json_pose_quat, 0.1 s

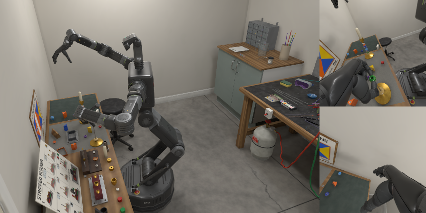R 580 -234 1272, 0 0 -100, 100 0 0, 96, tips 15 -12 123, 21 106 124, 4 106 125, -13 107 122, -28 104 102. L 322 247 1007, -28 -18 -94, -42 91 -5, 8, tips 18 -30 106, 18 -62 108, 6 -44 68, -10 -41 60, -21 -40 54. Base. Camera -12 1637 1943, -7 -86 -51, -100 9 -1
{"right": {"position": [0.580, -0.234, 1.272], "rotation": [0.000, -0.707, -0.707, 0.001], "gripper": 0.096, "thumb": [0.015, -0.012, 0.123], "index": [0.021, 0.106, 0.124], "middle": [0.004, 0.106, 0.125], "ring": [-0.013, 0.107, 0.122], "little": [-0.028, 0.104, 0.102]}, "left": {"position": [0.322, 0.247, 1.007], "rotation": [0.156, 0.208, -0.964, 0.059], "gripper": 0.008, "thumb": [0.018, -0.030, 0.106], "index": [0.018, -0.062, 0.108], "middle": [0.006, -0.044, 0.068], "ring": [-0.010, -0.041, 0.060], "little": [-0.021, -0.040, 0.054]}, "base": [0.000, 0.000, 0.000]}

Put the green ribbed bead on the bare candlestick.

{"left": {"position": [0.323, 0.247, 0.994], "rotation": [0.156, 0.207, -0.964, 0.059], "gripper": 0.006, "thumb": [0.018, -0.031, 0.105], "index": [0.018, -0.058, 0.107], "middle": [0.006, -0.044, 0.067], "little": [-0.021, -0.041, 0.054]}}
